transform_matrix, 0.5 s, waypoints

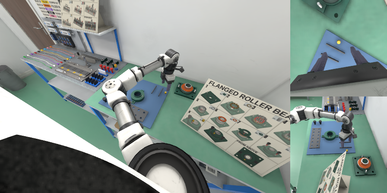R 774 126 945, 1 -1 -100, -75 -67 0, 74. Base. Head 26 50. Camera 239 34 1438, 58 28 -77, 44 -90 0
matrix: 0.666 -0.746 0.009 0.774 -0.746 -0.666 -0.005 0.126 0.010 -0.003 -1.000 0.945; gripper: 0.074
base: 0.000 0.000 0.000
head: 0.451 0.871

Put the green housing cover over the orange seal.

matrix: 0.634 -0.773 0.007 0.653 -0.773 -0.634 -0.003 0.291 0.007 -0.004 -1.000 0.931
head: 0.449 0.871
